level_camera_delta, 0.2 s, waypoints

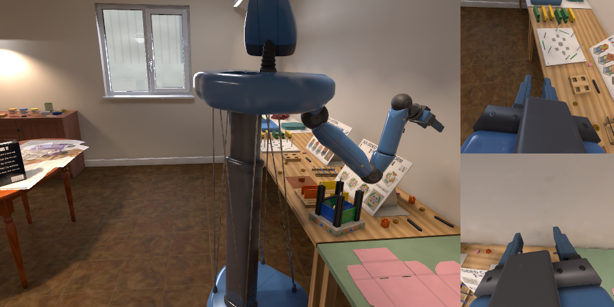R 885 293 1282, 83 49 25, 29 -1 -96, 64. L 139 427 2004, 16 65 74, 98 0 -21, 26. Base. Camera 1523, 0 31 95, 100 -1 0

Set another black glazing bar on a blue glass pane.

R519518486513514512500 L500501499499500499500 B500500500
